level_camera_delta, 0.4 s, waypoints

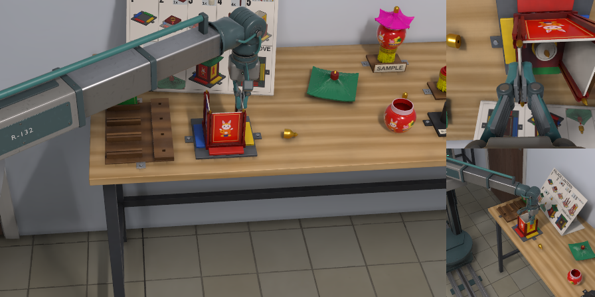R 86 1165 1502, -1 100 0, -99 0 -12, 1. Base. Camera 1284, 2 66 75, 100 -3 0

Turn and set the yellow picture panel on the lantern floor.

R500508500500501500517 B499500500
